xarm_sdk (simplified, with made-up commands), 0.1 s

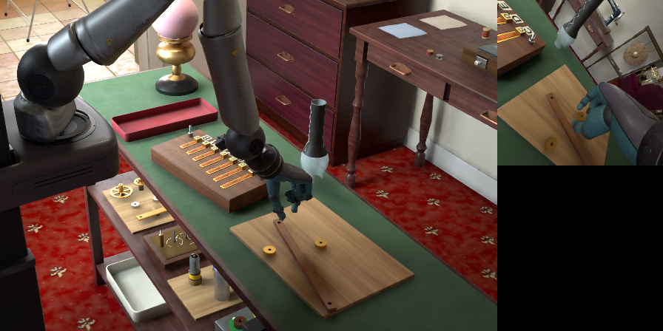R 470 -186 94, 3 -15 -99, 98 18 1, 12, tips 14 28 124, 15 66 125, 6 43 74, -10 40 66, -22 39 59. Base. Camera -311 -1161 940, 49 71 -51, 83 -56 2
arm.set_servo_cartesian([470.3, -186.0, 93.7, 179.7, 8.9, 100.1])
arm.set_gripper_position(102)
arm.move_thumb(14.5, 27.9, 124.0)
arm.move_index(15.3, 65.7, 125.1)
arm.move_middle(6.0, 43.2, 74.3)
arm.move_ring(-9.9, 40.5, 65.6)
arm.move_little(-21.6, 39.3, 59.0)
base.move(0.0, 0.0, 0.0)

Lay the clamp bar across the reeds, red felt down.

arm.set_servo_cartesian([459.6, -232.5, 80.9, 180.2, 3.9, 85.1])
arm.set_gripper_position(99)
arm.move_thumb(14.6, 27.8, 124.0)
arm.move_index(15.1, 65.4, 125.0)
arm.move_middle(5.9, 43.4, 74.6)
arm.move_ring(-9.9, 40.5, 64.9)
arm.move_little(-21.3, 38.9, 58.2)
base.move(-0.1, 0.1, 0.0)
